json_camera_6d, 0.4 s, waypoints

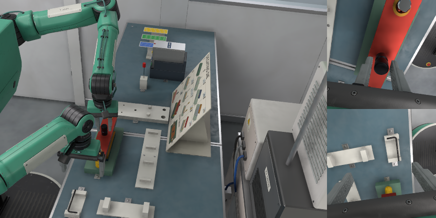R -255 192 1093, -7 78 63, -99 -12 3, 110. L -233 72 1357, -6 77 64, -100 0 -10, 33. Base. Camera 1070, 7 -77 -63
{"right": {"position": [-0.255, 0.192, 1.093], "rotation": [-0.093, 0.620, -0.779, -0.993, -0.116, 0.026], "gripper": 0.110}, "left": {"position": [-0.233, 0.072, 1.357], "rotation": [0.073, 0.644, -0.762, -0.995, -0.002, -0.098], "gripper": 0.033}, "base": [0.000, 0.000, 0.000]}

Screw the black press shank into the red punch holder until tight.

{"right": {"position": [-0.255, 0.192, 1.093], "rotation": [-0.093, 0.620, -0.779, -0.993, -0.116, 0.026], "gripper": 0.110}, "left": {"position": [-0.233, 0.072, 1.356], "rotation": [0.864, 0.364, -0.348, -0.499, 0.533, -0.683], "gripper": 0.033}, "base": [0.000, 0.000, 0.000]}
